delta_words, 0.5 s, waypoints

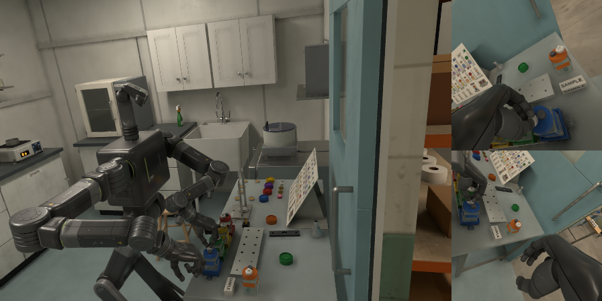R -180 646 784, 0 100 0, 89 0 45, 27, tips 15 26 124, 24 67 126, 6 68 125, -10 40 66, -22 39 59. L -146 750 1078, 1 100 -2, -100 1 -6, 0, tips 14 -38 124, 23 -54 125, 6 -52 124, -10 -40 61, -21 -39 55. Base. Camera 867, -3 32 95, 99 10 0

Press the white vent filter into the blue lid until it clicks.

R right 2 down 1 near 1 tipaway 0 close 1t500500500i500500500m500500500r500500500l500499499 L up 2 away 1 tipaway 1 tipleft 1 open 44t501523500i501476501m500475501r500500505l500501504 B500500500
